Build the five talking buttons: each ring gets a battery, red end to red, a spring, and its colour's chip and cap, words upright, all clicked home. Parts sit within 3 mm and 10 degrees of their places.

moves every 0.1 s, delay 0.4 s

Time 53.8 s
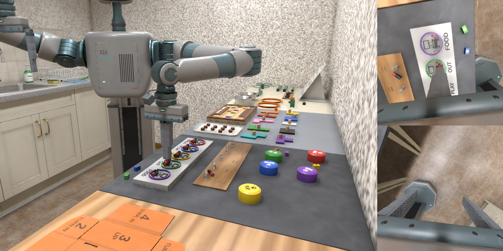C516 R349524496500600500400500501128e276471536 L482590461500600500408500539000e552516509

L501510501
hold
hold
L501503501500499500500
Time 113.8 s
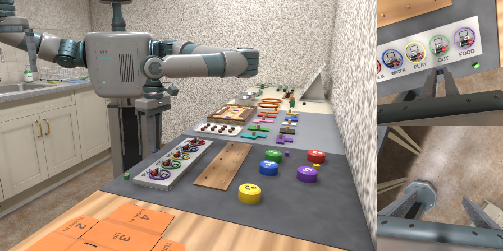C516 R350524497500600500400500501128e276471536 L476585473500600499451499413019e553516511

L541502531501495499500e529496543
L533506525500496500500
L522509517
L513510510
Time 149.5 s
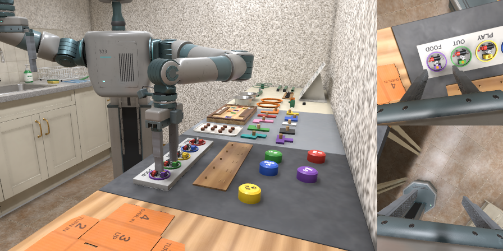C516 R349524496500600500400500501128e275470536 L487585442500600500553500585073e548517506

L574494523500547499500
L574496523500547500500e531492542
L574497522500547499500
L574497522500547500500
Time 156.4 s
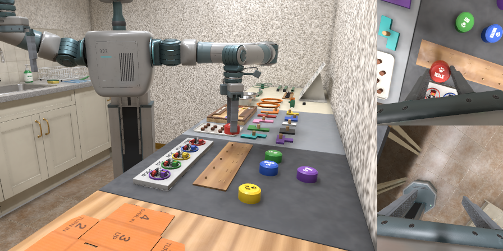C516 R350524496500600500400500501128e276470536 L534578504501600499506499400056e586511572

L467510511
L478510511
L489507509
hold
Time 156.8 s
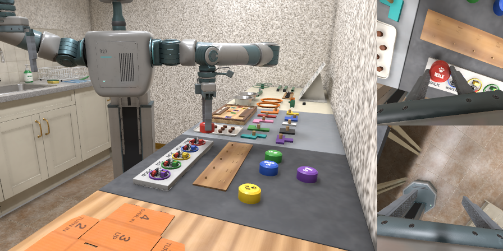C516 R350524496500600500400500501128e276470536 L515579510501600500508499400056e584512562

hold
hold
hold
L499499501
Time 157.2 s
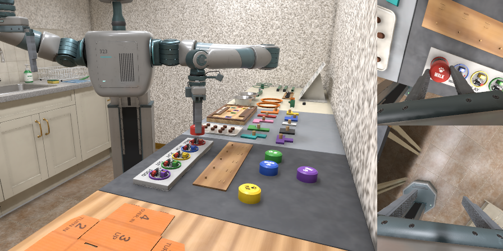C516 R350524496500600500400500501128e276470536 L508583513500600499509499400056e582514555

L499500501
L500506501
L500513501
L500517501
L500517501
L500515501
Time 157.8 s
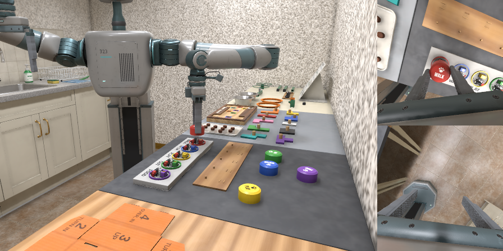C516 R350524496500600500400500501128e276470536 L508583513500600499509499400056e582514555

L500512501
L499511501
L499510500
L500510500
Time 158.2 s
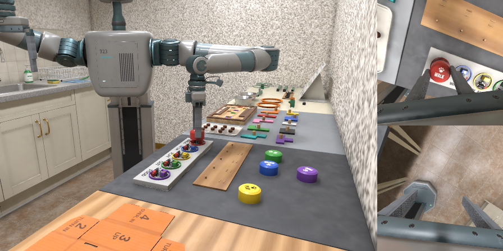C516 R350524496500600500400500501128e276470536 L508589513500600500509500400056e582516555

L500510501
L499510501
hold
L500507501
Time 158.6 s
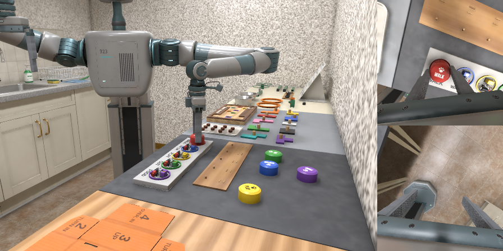C516 R350524496500600500400500501128e276470536 L508592513500600500509500400056e581517555

L500503501
L500500501
L499498501
L499497501
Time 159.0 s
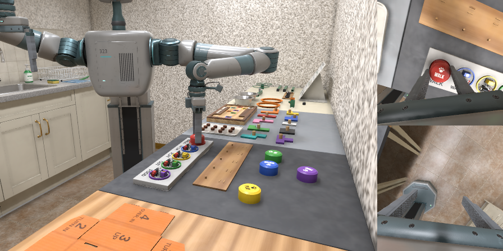C516 R349524497500600500400500501128e276470536 L508592513501600499509499400056e581518555

hold
hold
hold
L499499501
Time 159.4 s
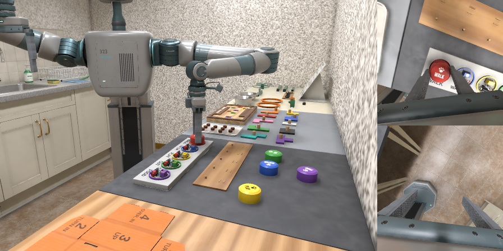C516 R350524496500600500400500501128e276470536 L508592513500600500509500400056e581518555

hold
hold
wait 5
L500499501500500500510
L500499501500500500509
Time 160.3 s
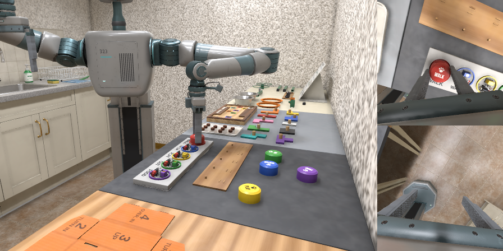C516 R350524496500600500400500501128e276470536 L508592513500600499509499400056e581518555

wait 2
L499497501
L499488501
L501477498501500501508
L510471489
L521471478
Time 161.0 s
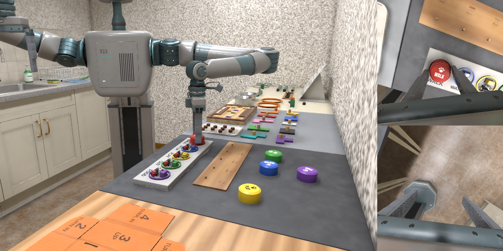C516 R350524496500600500400500501128e276470536 L508592513500600500509500400065e581518555

L535477464
L544482453
L550489447
L552493445499500499500
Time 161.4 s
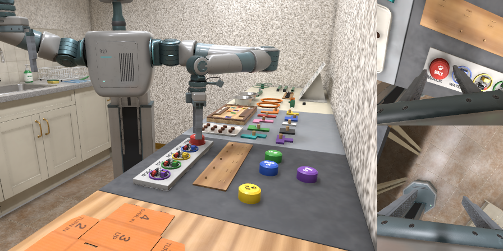C516 R350524496500600500400500501128e276470536 L509586512500600500509500400073e582516556

L552497445
L552499445
L552502445e492500477
L552505446
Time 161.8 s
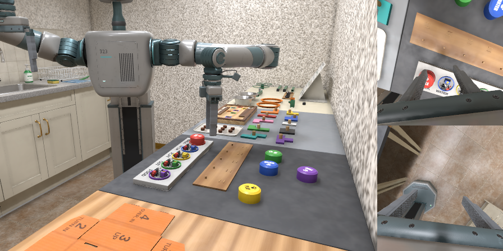C516 R350524496500600500400500501128e276470536 L523580497499600501509501400073e583513558

L549508448
L545511453
L538514460
L530516468
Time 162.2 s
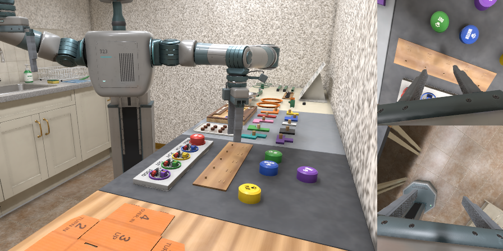C516 R350524496500600500400500501128e276470536 L543579476499600501509501400073e580514551

L519516479
L511514489
L504509496
hold
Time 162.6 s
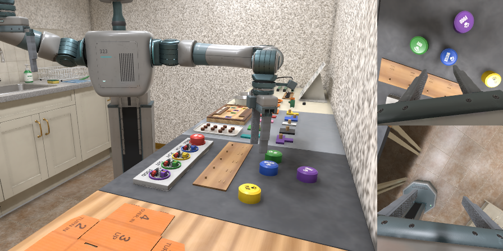C516 R350524496500600500400500501128e276470536 L558583460499600501509501400073e576516542

L500500500
hold
hold
hold
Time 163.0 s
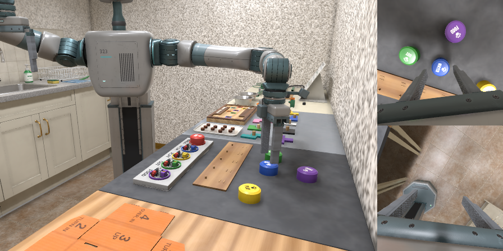C516 R350524496500600500400500501128e276470536 L563588455500600500509500400073e575517540

L499500501
L499505501
L499512501
L499517501
L499518501
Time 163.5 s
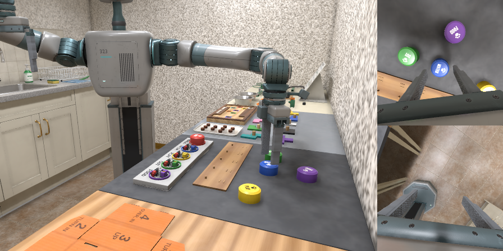C516 R350524496500600500400500501128e276470536 L563588455500600500509500400073e575517540

L499514501
L500510501
L500505501
L500502501
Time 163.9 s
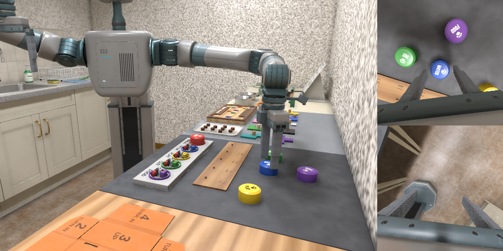C516 R350524496500600500400500501128e276470536 L563594455500600500509500400073e575519539

hold
L499499501500500500460
L499499501500500500460
L499499501500500500460
